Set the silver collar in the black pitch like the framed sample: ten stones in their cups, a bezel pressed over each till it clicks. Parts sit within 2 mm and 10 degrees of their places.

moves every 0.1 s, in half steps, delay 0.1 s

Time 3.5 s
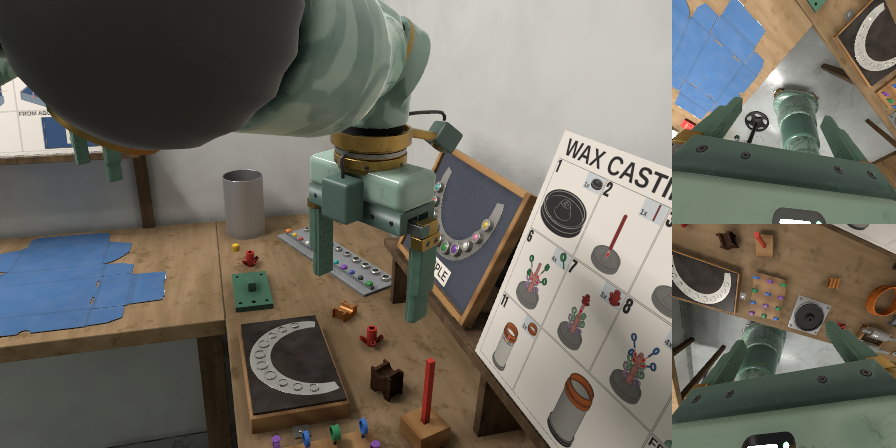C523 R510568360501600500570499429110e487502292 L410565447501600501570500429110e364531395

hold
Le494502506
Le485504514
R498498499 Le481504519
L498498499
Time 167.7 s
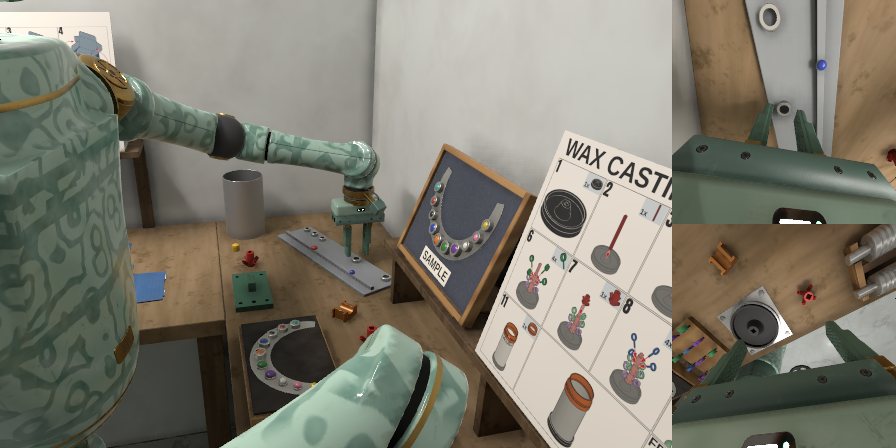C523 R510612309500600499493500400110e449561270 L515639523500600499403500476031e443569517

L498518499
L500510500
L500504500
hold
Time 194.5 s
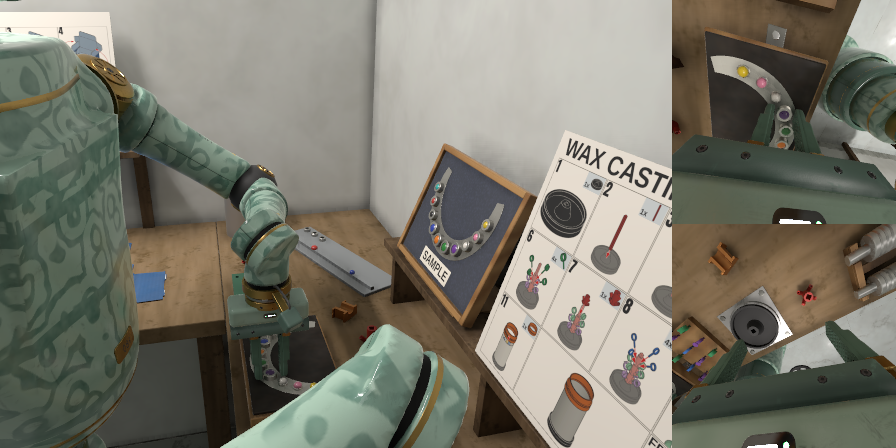C523 R510612309500600499493500400110e449561270 L477634412500600499403500476027e463586484

L499496502
L499488502
L501480515
L505476544500498500500
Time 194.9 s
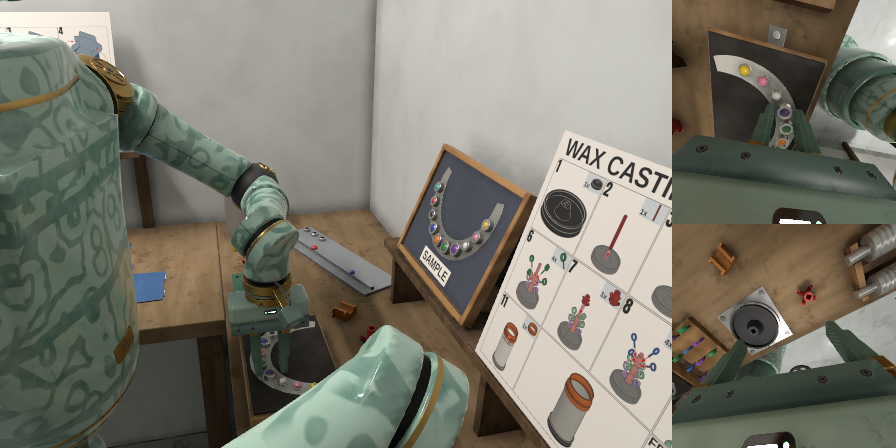C523 R510612309500600500493500400110e449561270 L477633413500600499403500476027e463585484

L510482575500494500500e475482563
L511492596500492500500e456484578
L512498605500492500500e446480583
L514500607502492501500e443474580
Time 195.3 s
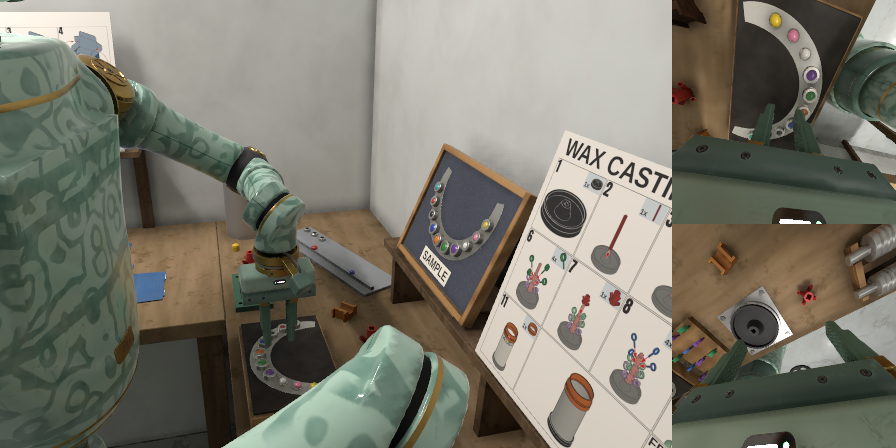C523 R510612309500600500493500400110e449561270 L479629430500600498404500471027e458581497

L515500610502492501500
L513500609500492500500
L513500609500492500500
L514500607502492501500
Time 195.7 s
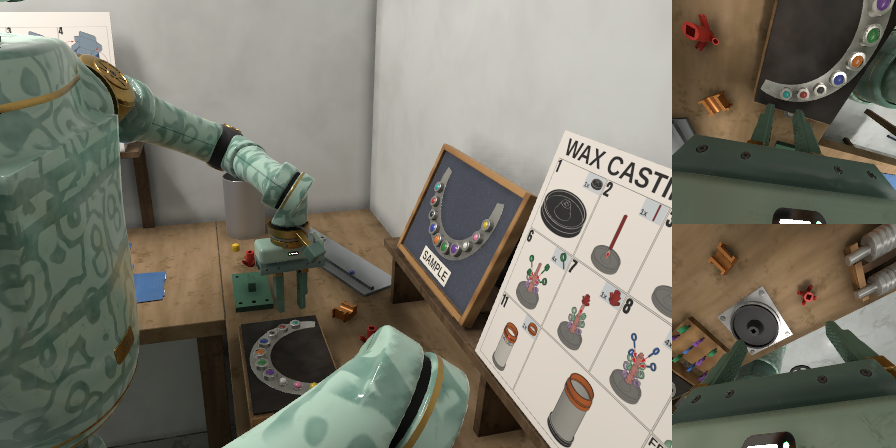C523 R510612309500600500493500400110e449561270 L482630454500600498406500466027e444574514

L514498607502492501500
L514498607500494500500
L515500610501492498500
L515500610501492498500
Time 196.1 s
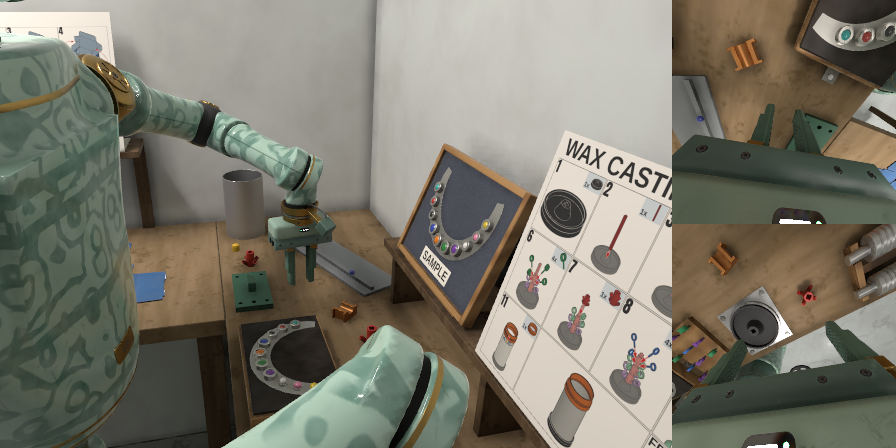C523 R510612309500600500493500400110e449561270 L486630478500600499408499461027e432564524

L514498607500492500500
L514498607500492500500
L514500607502492501500
L514498607503492499500
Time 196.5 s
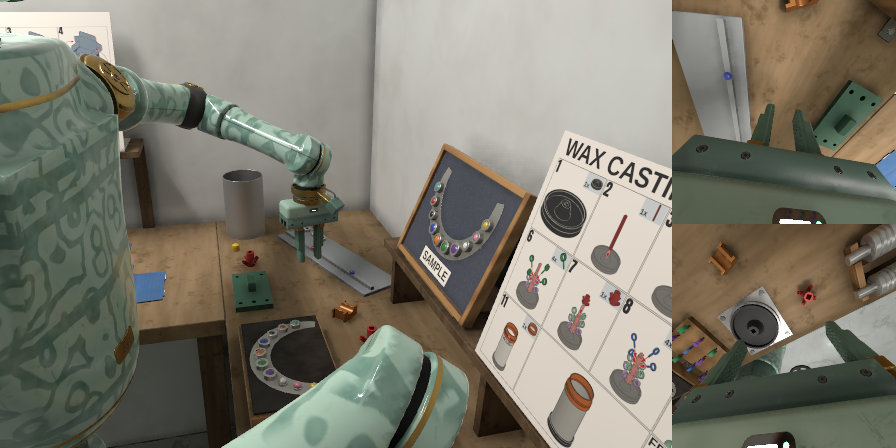C523 R510612309500600500493500400110e449561270 L489630502500600499411499455027e424556529

L514498607501492498500
L514498607500492500500
L514500607500492500500
L514502607503492499500
